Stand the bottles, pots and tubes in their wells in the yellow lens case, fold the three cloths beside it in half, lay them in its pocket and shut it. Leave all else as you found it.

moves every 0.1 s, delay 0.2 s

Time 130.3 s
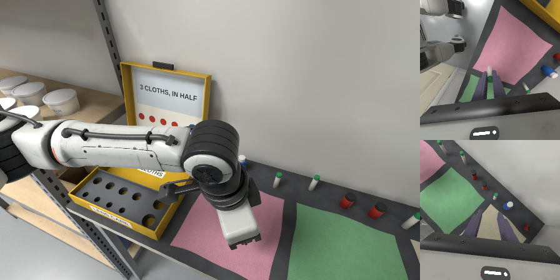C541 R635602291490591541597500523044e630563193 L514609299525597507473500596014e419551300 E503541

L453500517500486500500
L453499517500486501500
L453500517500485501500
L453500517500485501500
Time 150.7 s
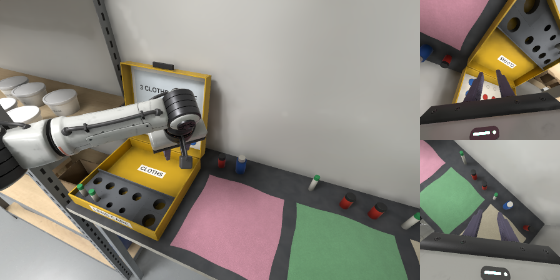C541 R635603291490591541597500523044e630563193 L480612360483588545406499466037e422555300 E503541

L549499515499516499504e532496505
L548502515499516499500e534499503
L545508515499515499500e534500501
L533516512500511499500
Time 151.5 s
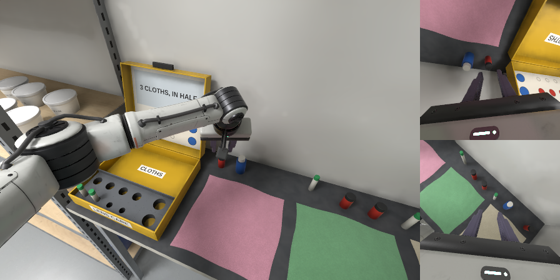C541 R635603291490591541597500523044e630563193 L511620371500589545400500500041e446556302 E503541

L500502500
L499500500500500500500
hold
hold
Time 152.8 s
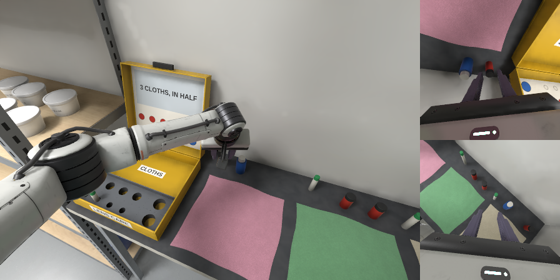C541 R635603291490591541597500523044e630563193 L511628371500589545400500500041e448560300 E503541

hold
hold
L500500500500500500496
hold
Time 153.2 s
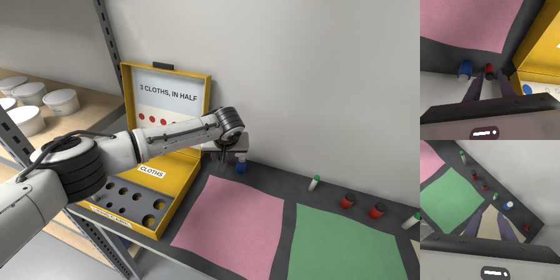C541 R635603291490591541597500523044e630563193 L511630371500589545400500500041e448561300 E503541

hold
hold
L500500500500500500496
hold
L500500500500500500496
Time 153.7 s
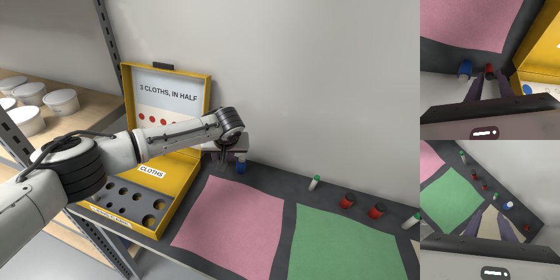C541 R635603291490591541597500523044e630563193 L511630371500589545400500500033e448561300 E503541

hold
L500500500500500500496
hold
L500500500500500500496
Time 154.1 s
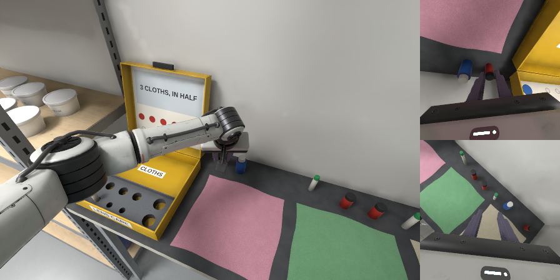C541 R635603291490591541597500523044e630563193 L511630371500589545400500500025e448561300 E503541

hold
L500500500500500500496
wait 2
L500493500
L500484500
L500473500
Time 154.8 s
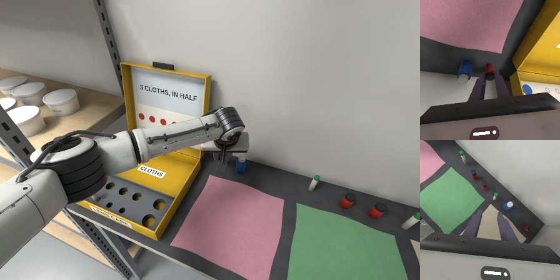C541 R635603291490591541597500523044e630563193 L511629371500589545400500500024e447561300 E503541

L499466499
L489464496500497500500e487482505
L477467492500493500500e477483504
L464478487499489500500e470489502
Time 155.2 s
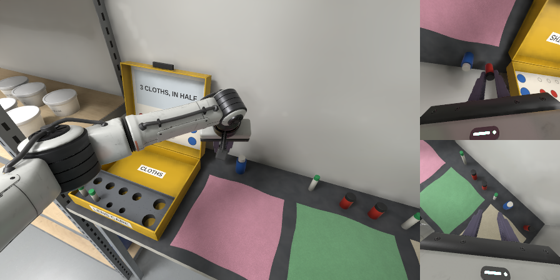C541 R635603291490591541597500523044e629563193 L507613370499589546400500497024e444554302 E503541

L457490484499486500500
L453497484499484501500
L451500485499484501500
L451501486499484500500
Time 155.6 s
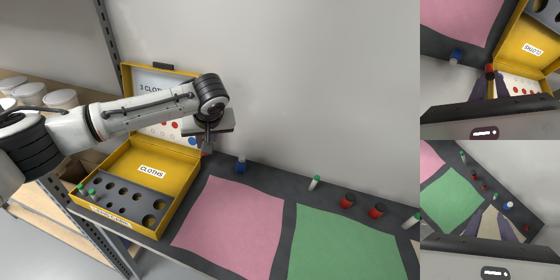C541 R635603291490591541597500523044e630563193 L491608364491589545402500479024e430552302 E503541

L451501487499483500500e468500492
L451501489500483501500e472498492
L452500490500483501500e474500491
L452500490499483500500e475501490
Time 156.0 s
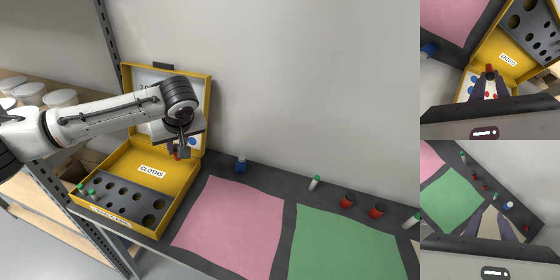C541 R635603291490591541597500523044e630563193 L470608359480589541410501456024e415552298 E503541

L453500491499483500500e475500489
L454500492500483500500e477499489
L454500492500483501500
L453500492499484501500
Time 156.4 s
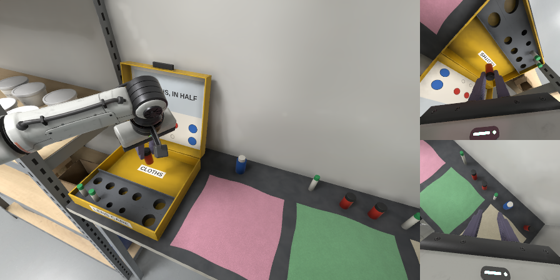C541 R635603291490591541597500523044e630563193 L446608354469589534427501432024e404552293 E503541

L454500492499484500500
L454499492500483500500
L455501493500483501500
L456508493500484501500e484500487
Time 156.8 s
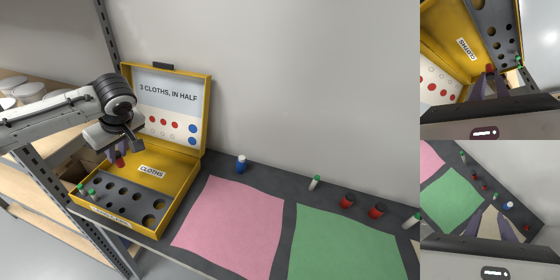C541 R635603291490591541597500523044e630563193 L428608351463589525444500417024e394553287 E503541

L461516493500486500500e485501487
L475523496500491500500
L491526499
L499521499
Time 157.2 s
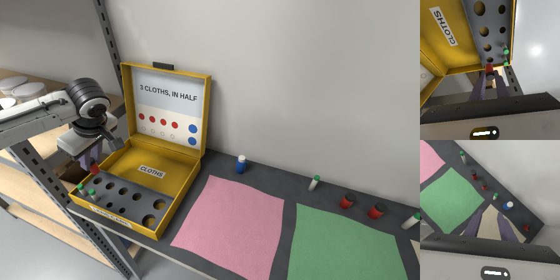C541 R635603291490591541597500523044e630563193 L412616348458589517462500407024e389554282 E503541

L500513500
L500506500
hold
hold
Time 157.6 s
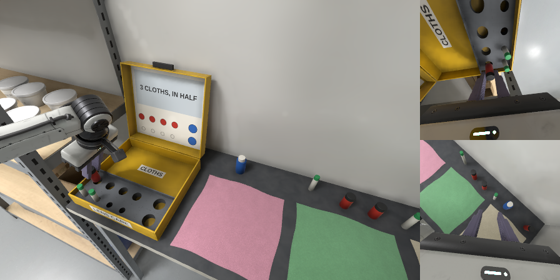C541 R635603291490591541597500523044e630563193 L411621348458589517462500408024e389557282 E503541

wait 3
L500501501
L500503501
L500504500
L500504500
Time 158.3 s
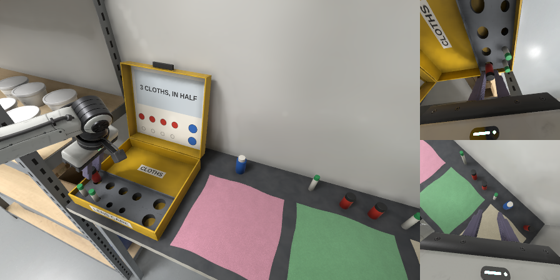C541 R635603291490591541597500523044e630563193 L412621349458589517462500408024e389557282 E503541

L500504500
L500505500
L500505500
L500505500
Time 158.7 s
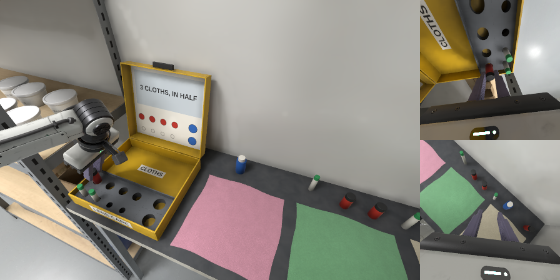C541 R635603291490591541597500523044e630563193 L412623348458589517462500408024e389558282 E503541

L500505500
L500506500
L500506500
L500505500
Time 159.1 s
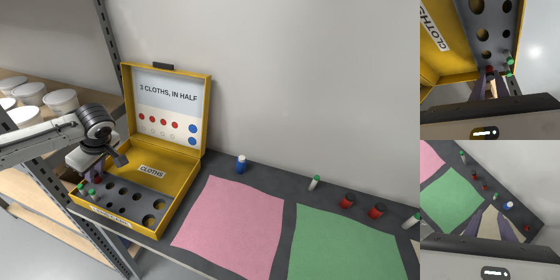C541 R635603291490591541597500523044e630563193 L412626349458589517462500408024e389559281 E503541

L501504500
L501503500
L500502500
hold
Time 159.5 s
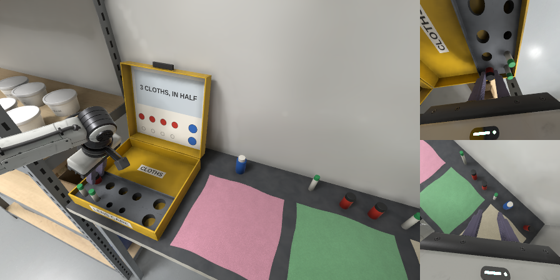C541 R635603291490591541597500523044e630563193 L412628349458589517462500408024e390560282 E503541

hold
L500501500500500500510
L500501500500500500506
hold
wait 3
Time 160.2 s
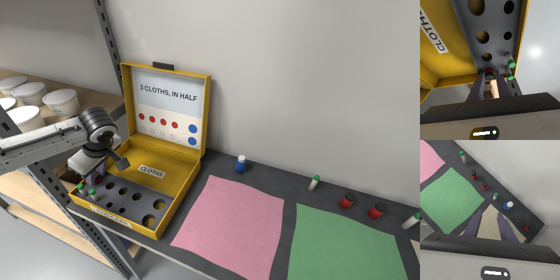C541 R635603291490591541597500523044e630563193 L412628348458589517462500408030e390560281 E503541

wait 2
L500493500
L500484500
L504475501500502500500
L511471502500504500503e500487504
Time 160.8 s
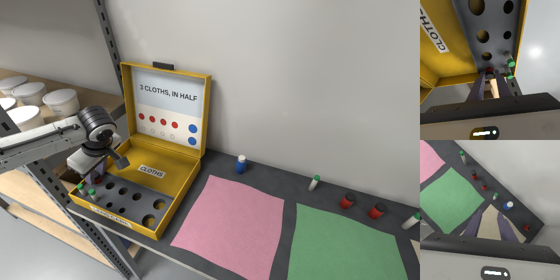C541 R635603291490591541597500523044e630563193 L412625348458589517462500408030e389559281 E503541

L524477504500509500500e505488508
L535487506500514500504
L540493507500517500500
L541496506499517500500
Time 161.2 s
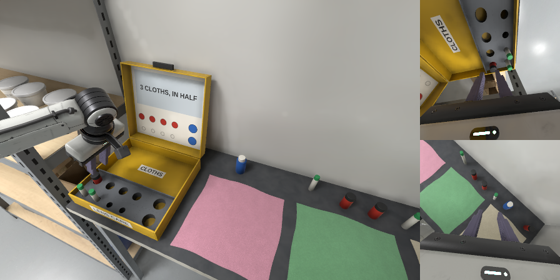C541 R635603291490591541597500523044e630563193 L422615350461589523449500414034e392554285 E503541

L541498506499517500500
L540498507500517499503
L541497507500516499500
L541497506500516499500e517497511
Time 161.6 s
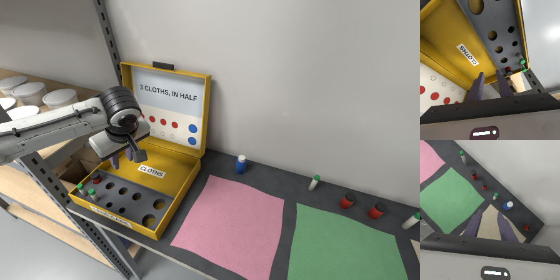C541 R635603291490591541597500523044e630563193 L440613353469589532429500430037e399555289 E503541

L541498506500517500500
L541497506500517500504
L541497505499517499500
L542497505500517499500
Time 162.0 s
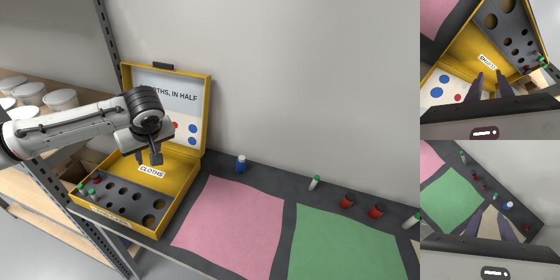C541 R635603291490591541597500523044e630563193 L458612356477590538413499450041e407554294 E503541

L541497506500517499500
L541497506500517500503e520496508
L542497505500516500500e522495508
L542498504500516499500e522497507
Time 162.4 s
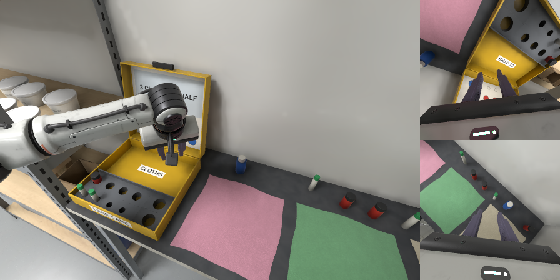C541 R635603291490591541597500523044e630563193 L479611359490590542403499478044e416554298 E503541

L541497505500517499500
L541497505500517500504
L542497505500517500500
L541497505500517499500
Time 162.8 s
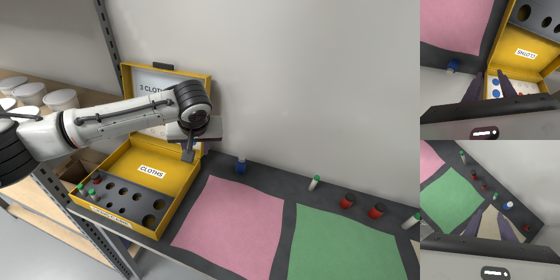C541 R635603291490591541597500523044e630563193 L495610360500590543400500500048e427553301 E503541

L541497504500517499500
L541497504500517500503
L542500505500516500500e529496501
L540505505500515500500e530496500
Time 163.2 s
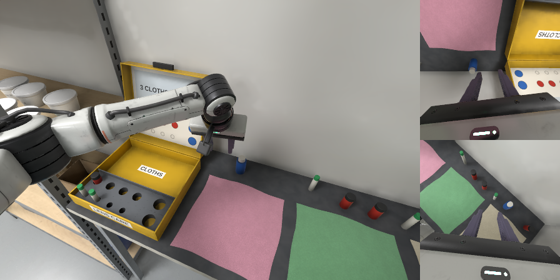C541 R635603291490591541597500523044e630563193 L513609362511591541403500526051e438552303 E503541

L529514505500511500500
L516520505500507499500
L507519504
L502514503
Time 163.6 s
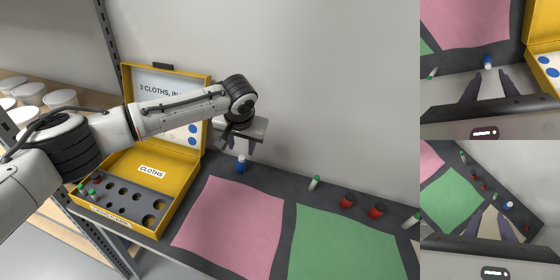C541 R635603291490591541597500523044e630563193 L526614365518591538409500542051e449553302 E503541

hold
hold
L500500500
hold
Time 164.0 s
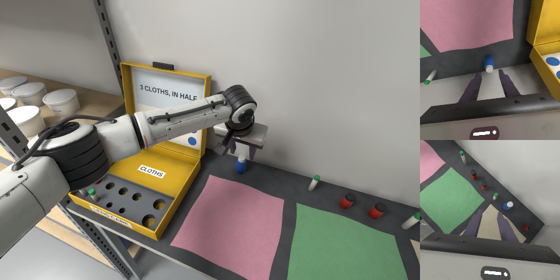C541 R635603291490591541597500523044e630563193 L527618365518591538410500543051e450555301 E503541

hold
L500504500
L500509500
L500515500
L500519501
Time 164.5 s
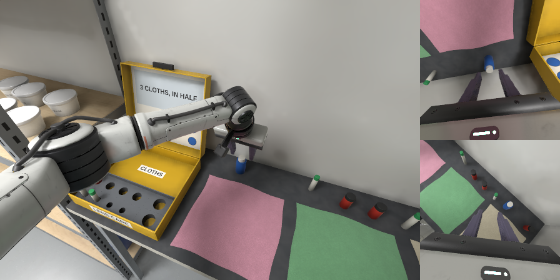C541 R635603291490591541597500523044e630563193 L527620365518591538410500543051e450556301 E503541

L500519501
L500517500
L500512500
L500508500
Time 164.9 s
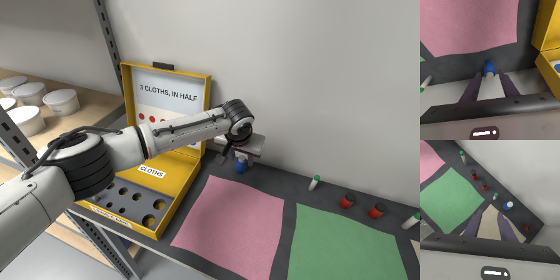C541 R635603291490591541597500523044e630563193 L527628366518591538410500543051e451560300 E503541

hold
L500501500
L500500500500500500496
hold
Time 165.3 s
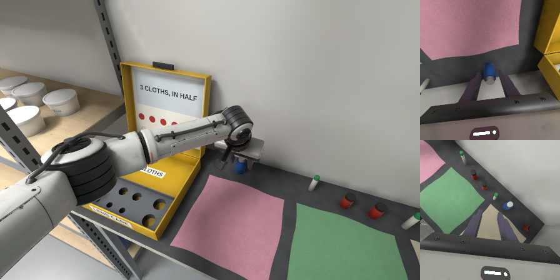C541 R635603291490591541597500523044e630563193 L527630366518591538410500543051e452561300 E503541

hold
L500500500500500500496
hold
L500500500500500500496
hold
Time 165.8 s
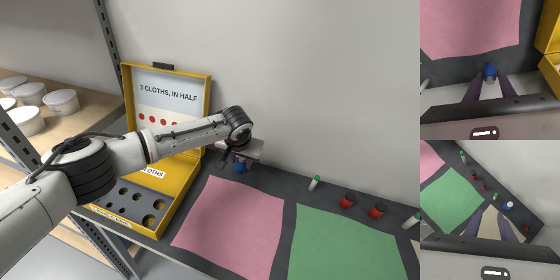C541 R635603291490591541597500523044e630563193 L527630366518591538410500543043e452561300 E503541

L500500500500500500496
hold
L500500500500500500496
hold
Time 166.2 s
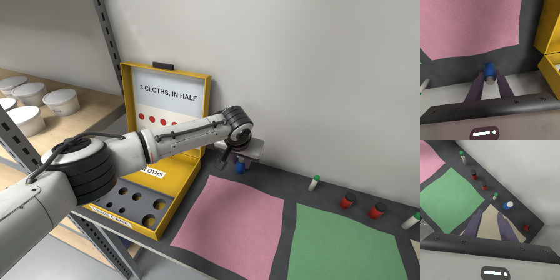C541 R635603291490591541597500523044e630563193 L527630366518591538410500543035e452561300 E503541

L500500500500500500496
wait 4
L500493500
L500484500
L499474500
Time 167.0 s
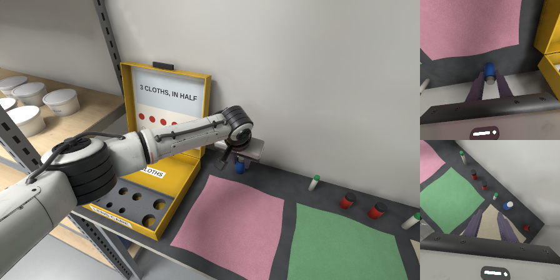C541 R635603291490591541597500523044e630563193 L527629366518591538410500543032e452561300 E503541

L497468498e492483505
L486468492e478483506
L473474484500499500500
L465484479
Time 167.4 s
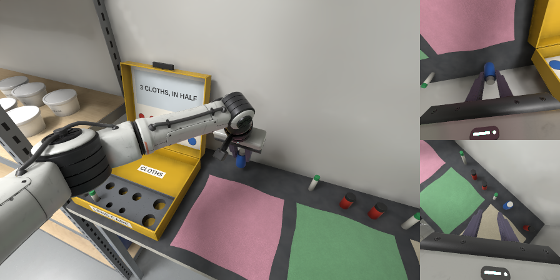C541 R635603291490591541597500523044e629563193 L526618365518591538410500543032e446555302 E503541

L461492478499499501500
L460498476
L460500476499499500500
L459501476e457500489
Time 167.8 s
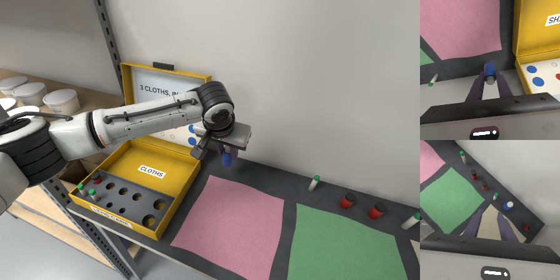C541 R635603291490591541597500523044e630563193 L510611356518590539409500542032e426554301 E503541

L459501476499499500500e457498486
L460500476
L460500475499499501500
L459501475499498501500
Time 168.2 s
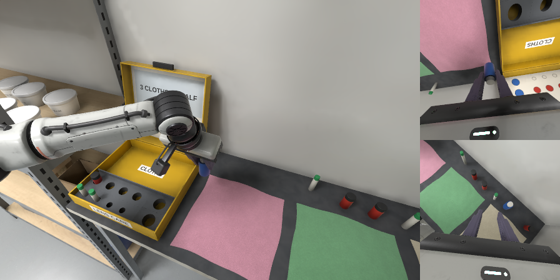C541 R635603291490591541597500523044e630563193 L490611344518590539409500540032e407554294 E503541

L459502476
L460505477499499500500
L463510478
L474517484
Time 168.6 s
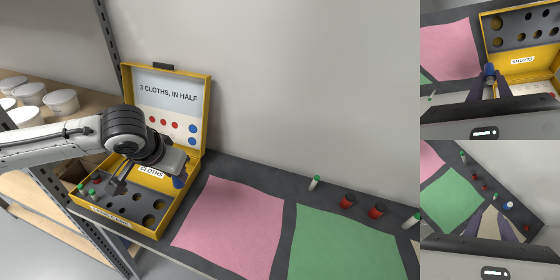C541 R635603291490591541597500523044e630563193 L475611335516590539408500539032e390554283 E503541

L486522491e489504487
L494519496e495503494
L498512500
L500506500
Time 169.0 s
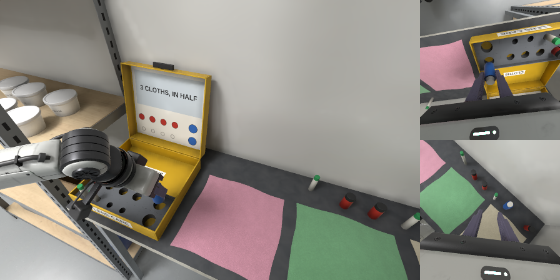C541 R635603291490591541597500523044e630563193 L465619329516591539408500538032e383555276 E503541

hold
hold
L500500500
hold
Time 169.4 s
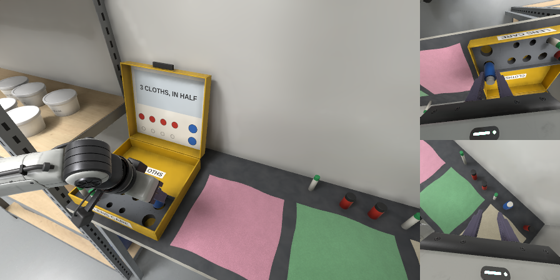C541 R635603291490591541597500523044e630563193 L465621329516591539408500538032e383556276 E503541

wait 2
L500501501
L500503501
L500504501
L500504500
L500504500
L500504500
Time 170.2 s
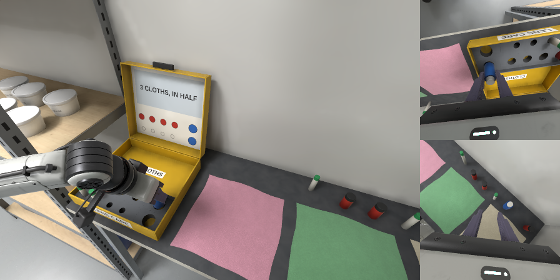C541 R635603291490591541597500523044e630563193 L465623329516591539408500538032e384557276 E503541

L500505500
L500506500
L500506500
L500505499
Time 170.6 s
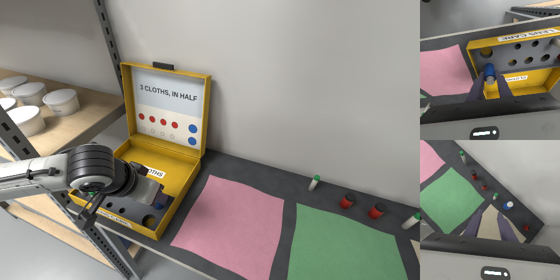C541 R635603291490591541597500523044e630563193 L465625329516591539408500538032e384558276 E503541

L500505500
L500504500
L500503500
L500503500
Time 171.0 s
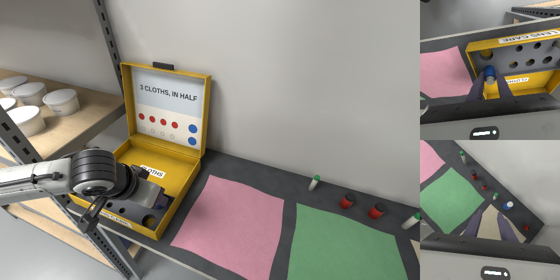C541 R635603291490591541597500523044e630563193 L465627329516591539408500538032e384559276 E503541

hold
L501501500
hold
hold
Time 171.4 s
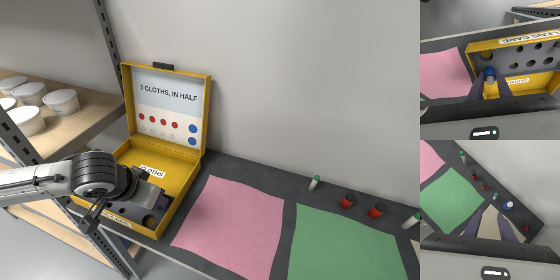C541 R635603291490591541597500523044e630563193 L465628329516591539408500538032e384559276 E503541

L500501500500500500510
L500501500500500500507
hold
hold
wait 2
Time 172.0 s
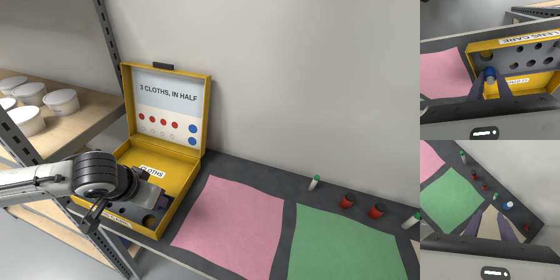C541 R635603291490591541597500523044e630563193 L465628329516591539408500538041e384559276 E503541

hold
hold
L500493500
L500485500
L498475499
